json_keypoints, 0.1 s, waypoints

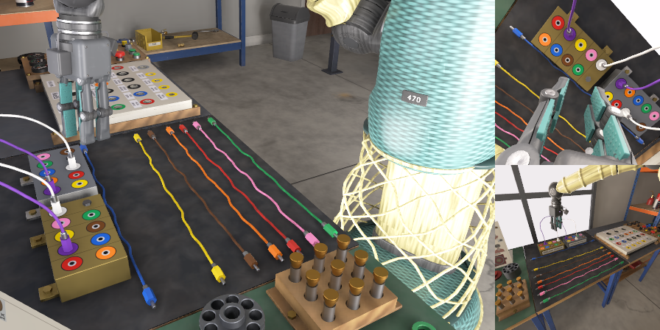R 857 -306 214, 15 2 -99, 7 -100 0, 35. Base. Camera 1183 324 531, -66 -56 -51, -65 76 0
{"arm": {"points": [839.0, -308.1, 332.4, 854.7, -278.7, 213.9, 858.8, -333.7, 213.6]}, "base": [0.0, 0.0, 0.000]}

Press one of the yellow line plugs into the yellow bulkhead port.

{"arm": {"points": [828.6, -338.1, 333.2, 826.5, -310.4, 213.3, 837.3, -364.4, 213.3]}, "base": [0.0, 0.0, -0.001]}
